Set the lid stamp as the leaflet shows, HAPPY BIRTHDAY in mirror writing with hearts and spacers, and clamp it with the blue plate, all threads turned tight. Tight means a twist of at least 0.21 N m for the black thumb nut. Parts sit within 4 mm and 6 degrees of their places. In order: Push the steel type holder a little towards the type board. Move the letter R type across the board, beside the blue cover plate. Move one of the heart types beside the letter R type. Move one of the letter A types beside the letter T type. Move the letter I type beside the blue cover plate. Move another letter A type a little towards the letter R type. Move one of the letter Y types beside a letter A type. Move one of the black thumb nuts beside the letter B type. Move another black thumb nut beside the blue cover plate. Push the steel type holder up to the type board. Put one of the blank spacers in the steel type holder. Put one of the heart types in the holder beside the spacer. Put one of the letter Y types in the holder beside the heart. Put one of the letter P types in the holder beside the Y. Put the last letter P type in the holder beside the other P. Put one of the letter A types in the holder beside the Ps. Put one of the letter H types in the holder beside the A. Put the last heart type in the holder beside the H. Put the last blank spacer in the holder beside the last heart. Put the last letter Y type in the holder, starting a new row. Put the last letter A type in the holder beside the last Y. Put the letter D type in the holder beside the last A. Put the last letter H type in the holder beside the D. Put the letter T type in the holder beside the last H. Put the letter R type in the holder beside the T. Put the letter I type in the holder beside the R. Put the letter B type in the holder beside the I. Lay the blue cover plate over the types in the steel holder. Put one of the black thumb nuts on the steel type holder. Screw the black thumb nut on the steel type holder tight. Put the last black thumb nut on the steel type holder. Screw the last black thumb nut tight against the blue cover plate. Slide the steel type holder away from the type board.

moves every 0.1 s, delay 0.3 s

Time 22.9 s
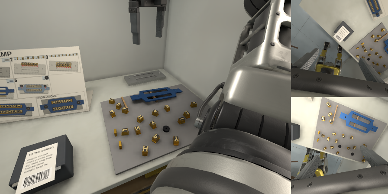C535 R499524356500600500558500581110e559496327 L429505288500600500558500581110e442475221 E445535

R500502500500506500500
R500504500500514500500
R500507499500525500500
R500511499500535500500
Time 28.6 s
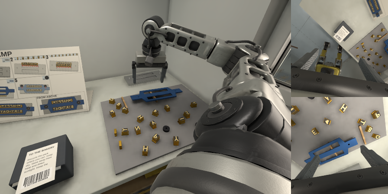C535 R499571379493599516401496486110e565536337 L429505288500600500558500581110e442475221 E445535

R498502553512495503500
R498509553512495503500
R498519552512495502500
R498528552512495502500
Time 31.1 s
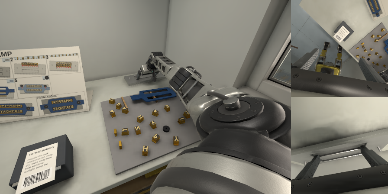C535 R498600447476578558408500461110e530555345 L429505288500600500558500581110e442475222 E445535

R497500495
R496500495
R495500494
R494501492
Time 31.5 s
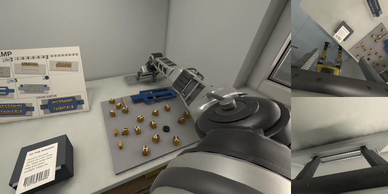C535 R497601445476578558408500461110e533557345 L429505288500600500558500581110e442475222 E445535

R493501491
R492501489
R491502488
R489503487
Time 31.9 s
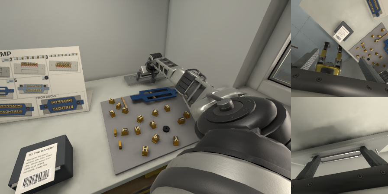C535 R497601444477577559407501462108e535557344 L429505288500600500558500581110e442475221 E445535

R488504486
hold
hold
hold
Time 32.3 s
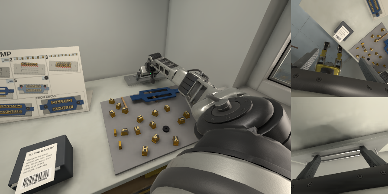C535 R496600443478576561407503464106e537558343 L429505288500600500558500581110e441475221 E445535

hold
R499501498
R500497499
R503495505
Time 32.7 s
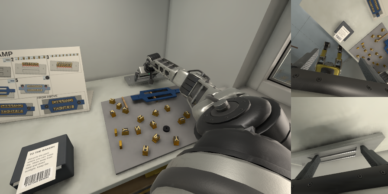C535 R494600441476577559407500463110e539558344 L429505288500600500558500581110e442475222 E445535

R507496511
R508499514
R508501513
R505504507
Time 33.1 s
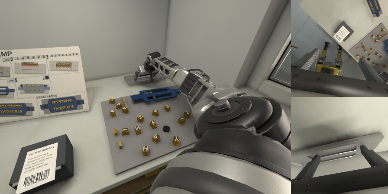C535 R494599440476578558408500462110e538557344 L429505288500600500558500581110e442475221 E445535

R503507502
R501508499
R500508498
R498508497
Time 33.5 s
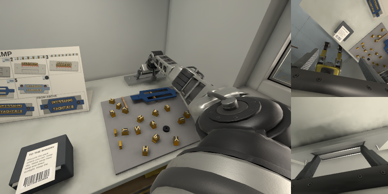C535 R497599446476578558408500461110e532555345 L429505288500600500558500581110e442475221 E445535

R496510496
R493511493496500499500
R491511490492500497500
R490511488491500497500
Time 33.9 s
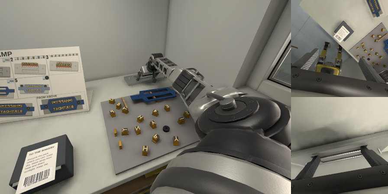C535 R498601446476577559408500462110e533557345 L429505288500600500558500581110e442475222 E445535

R489511486492499497500
R488511483492499497500
R485511480490499497500
R482512477489499497500 L498500499
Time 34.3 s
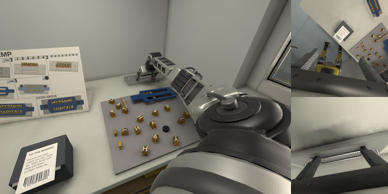C535 R496601444478580556407500462108e531556345 L429505288500600500558500581110e441475222 E445535

R480513475488498498500
R478514472487498499500
R476514470486497499500 L498500498
R474516469486497499500
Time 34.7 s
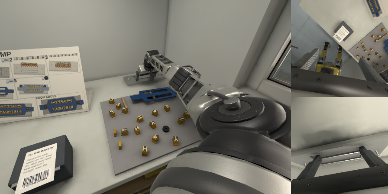C535 R495601442483584552407503464103e529555345 L429505288500600500558500581110e441475221 E445535

R472516469487494499500
R499499500500500500500 B500500500
hold
R496499501500496502493
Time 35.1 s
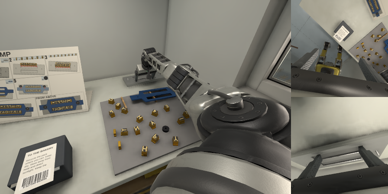C535 R494601439488587547405504468100e526553345 L428505288500600500558500581110e441475221 E445535

hold
R498502497499498500500 L501501501
R501498499499499500491
R501494500499499501500
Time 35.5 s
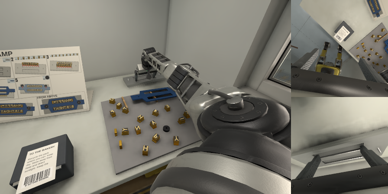C535 R496600440489586549405505471108e528553346 L428505288500600500558500581110e442475222 E445535

R497492499499498502460
R489494496498496502460
R481497494496494501460 L499500499
R476502493496494500460
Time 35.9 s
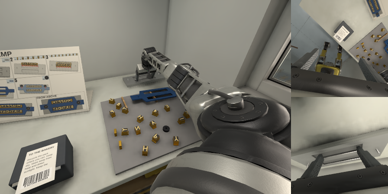C535 R495599439487587547405503468091e528553346 L429505288500600500558500581110e442475221 E445535

R477504493497496500478
R483503495499498500500
R489501497
hold
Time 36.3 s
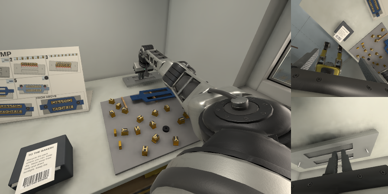C535 R489598438482589543408500462011e522551346 L428505288500600500558500581110e441475221 E445535

R498502499
R500506499
R500509499
R500508499
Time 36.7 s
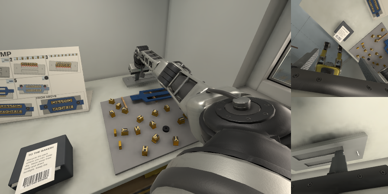C535 R482599436481589541409500459000e519551346 L428505288500600500558500581110e442475221 E445535

R500506498
hold
hold
hold
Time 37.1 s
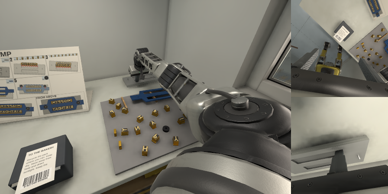C535 R482602435482589541409500459000e520552346 L428505288500600500558500581110e442475221 E445535

R499503497
R496503495
R494504492
R491504489
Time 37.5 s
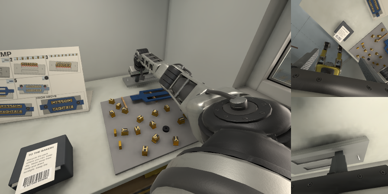C535 R482602435481589541409500459000e521553346 L428505288500600500558500581110e441475221 E445535

R489504486
R487504483
R485505482
R482506482 L498500498
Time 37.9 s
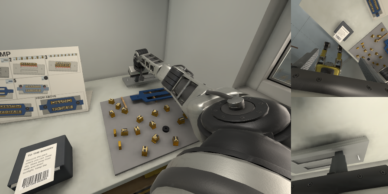C535 R482602434482588543408501460000e523554345 L428505288500600500558500581110e441475221 E445535

R481505481
R480505481
R478505480
R477505480
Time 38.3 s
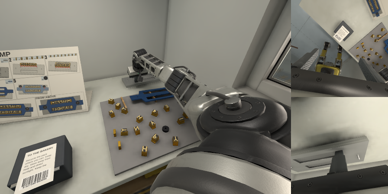C535 R481601432484588545408503462000e525556345 L428505288500600500558500581110e441475221 E445535

R476504479
R475505478
R474505478
R485506485 L498500500
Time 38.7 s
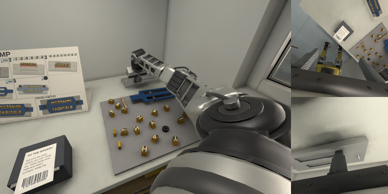C535 R480601431485588546408504462000e527556345 L428505288500600500558500581110e441475221 E445535

R492505492
R496505494
R495504493 L500501501
R495504494
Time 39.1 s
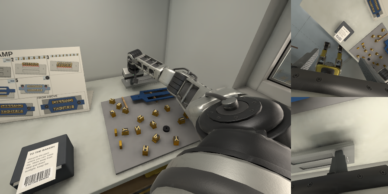C535 R475600426483589543408502460000e528558345 L428505288500600500558500581110e442475222 E445535

R496504495
R496504496 L499500500
hold
hold
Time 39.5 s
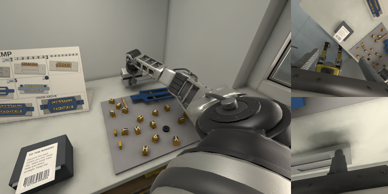C535 R473600423482589542409500460000e528558345 L428505288500600500558500581110e442475222 E445535

R499499500499500500526
R498497501
R495497505500501500500 L500500500
R493498508501501500500
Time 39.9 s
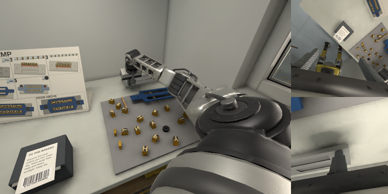C535 R472600422481589542409500459000e528558345 L428505288500600500558500581110e441475222 E445535

R491500513503500501500
R491502516504500502500
R491502518505500502500
R491502517504500502500
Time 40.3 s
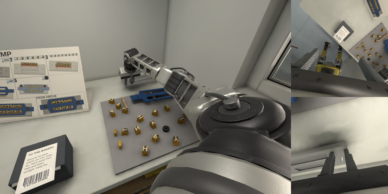C535 R470599424482589541408500460026e524557345 L428505288500600500558500581110e441475221 E445535

R494502514503500501500
R496503510
hold
R499503502500500500474
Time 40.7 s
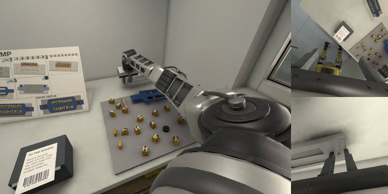C535 R466600431479586547408499460026e516555345 L428505288500600500558500581110e441475221 E445535

hold
hold
hold
hold
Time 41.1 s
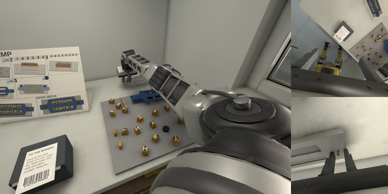C535 R465600434479585548408500460010e511553345 L428505288500600500558500581110e441475221 E445535

hold
R499502498
R500502496
R501502493
R502501490
R502501488
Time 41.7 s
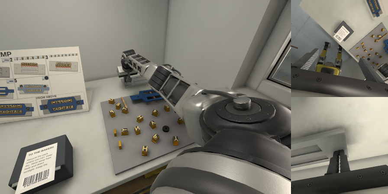C535 R466600434480585548408500460005e512553345 L428505288500600500558500581110e441475221 E445535

R502501488
R502501489
R502501489
R502501489
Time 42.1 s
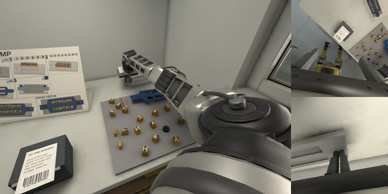C535 R466600432479585549408500460006e517556344 L428505288500600500558500581110e441475221 E445535

R502501489
R500500500
hold
hold
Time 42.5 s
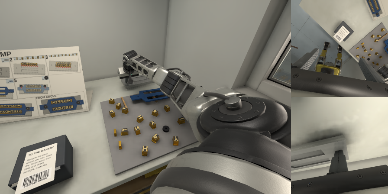C535 R467600428479585548408500460000e522558345 L428505288500600500558500581110e441475221 E445535

hold
hold
R500499500500500500528
R500494500501500500500
R500488500
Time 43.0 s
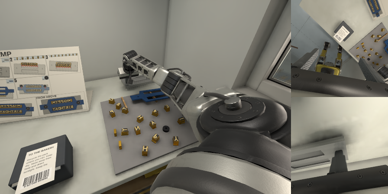C535 R467600428479585548408500460000e522557345 L428505288500600500558500581110e441475221 E445535

R501484500
R504484498500502500500
R512487493499505500500
R522492486498508500500
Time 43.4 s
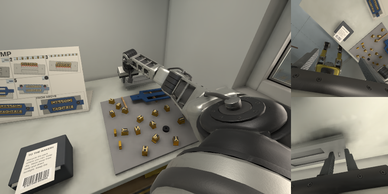C535 R467598428479585548408500460028e523557345 L428505288500600500558500581110e441475221 E445535

R534496479497513500500
R542499473496517499500
R546501470496519499500
R547501469496519499500
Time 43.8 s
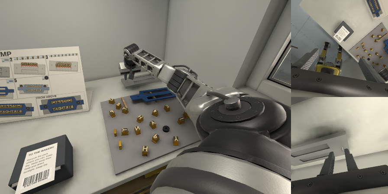C535 R473592425483585549406500467028e530556345 L428505288500600500558500581110e442475221 E445535

R548501469497520498500
R548501469497520498500
R548501469498520498500
R548500469499520498500
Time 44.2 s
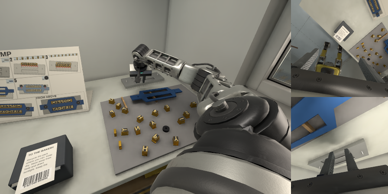C535 R491592413496588548400500492028e549552342 L428505288500600500558500581110e441475221 E445535

R548500469499520498500
R548500469500520499500
R548500469501520498500
R548500469501520498500
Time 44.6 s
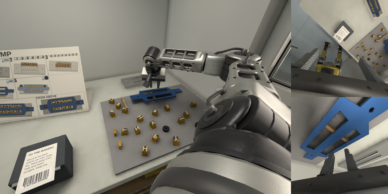C535 R512592400513588545402503522028e565536337 L428505288500600500558500581110e441475221 E445535

R548500469502519497500
R548500469503519497500
R547500469504519497500
R547500470504519497500
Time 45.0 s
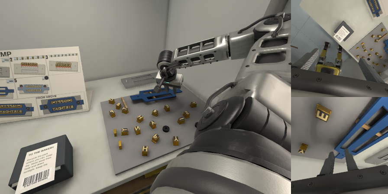C535 R532592386528587540413505549028e573515328 L428505288500600500558500581110e441475221 E445535

R547500470504519496500
R546502469505519496500
R541504469506517496500
R535505472505515497500
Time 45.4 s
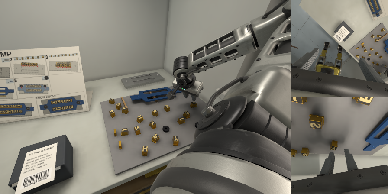C535 R550592374540584536428505569028e576503318 L428505288500600500558500581110e441475221 E445535

R528505480504511497500
R521504490503507498500
R512502496
R504500499500501500500
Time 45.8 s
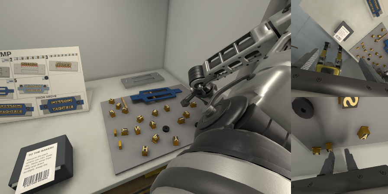C535 R571593360555578530451501587028e577497311 L428505288500600500558500581110e441475221 E445535

hold
hold
R501503501500501499500
R501507501
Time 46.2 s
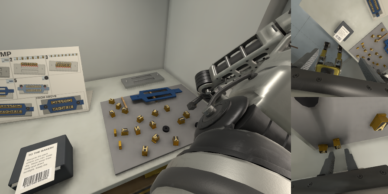C535 R577594357558577528457499590028e577496310 L428505288500600500558500581110e441475221 E445535

R501511500499501500500
R500513499
R500511500
R500507501501500500481
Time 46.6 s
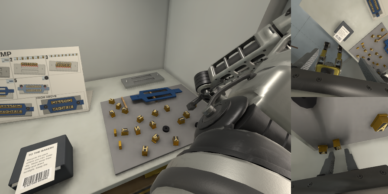C535 R577595357559576528458500591028e577497311 L428505288500600500558500581110e441475221 E445535

R500503500
R500501500500500500500
hold
R500501500
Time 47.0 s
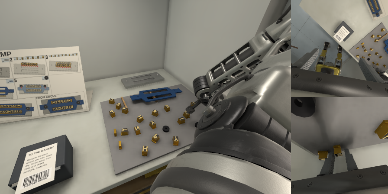C535 R577600357559576527458500591018e577500314 L428505288500600500558500581110e441475221 E445535

Re496497502
Re490493505
Re486490507
Re485490508
Re484490508
